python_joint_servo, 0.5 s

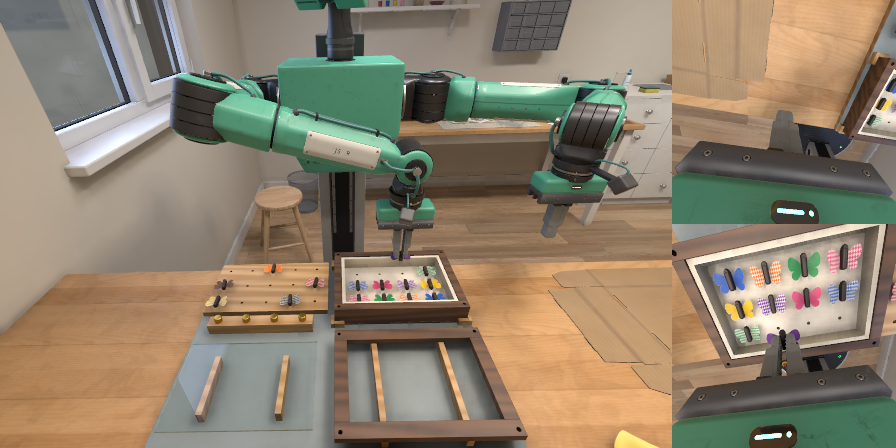R joints 101 0 -106 97 99 -73 94, 461 125 98, 0 0 -100, 1 -100 0, 7. L joints 86 76 -80 116 -89 95 -139, 488 413 164, 0 0 -100, 1 -100 0, 0. Torso joints 584. Base. Camera 1024 -3 528, -85 -2 -53, 0 100 -3
right.servo_j([1.759, 0.005, -1.849, 1.701, 1.725, -1.276, 1.641])
right.gripper.move(0.007)
left.servo_j([1.501, 1.319, -1.403, 2.020, -1.549, 1.662, -2.428])
left.gripper.move(0.000)
torso.move(0.584)
base.move(0.000, 0.000, 0.000)

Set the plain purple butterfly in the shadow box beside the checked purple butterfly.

right.servo_j([1.755, -0.019, -1.844, 1.686, 1.725, -1.274, 1.650])
right.gripper.move(0.004)
